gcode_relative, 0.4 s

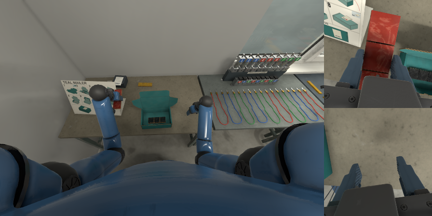R 495 -268 124, 22 8 -97, 16 -99 -4, 64. L 548 263 281, 49 2 -87, 3 -100 0, 49. Base. Camera 101 -5 858, 53 -4 -85, -7 -100 0

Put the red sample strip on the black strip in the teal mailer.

T1 G91 G1 X18.3 Y15.1 Z15.6 A4.3 B-5.5 C13.5 S64.2
T2 G91 G1 X-55.2 Y-12.3 Z-35.0 A1.8 B-3.1 C-13.8 S39.1
M100 (base) -0.4 0.1 0.0
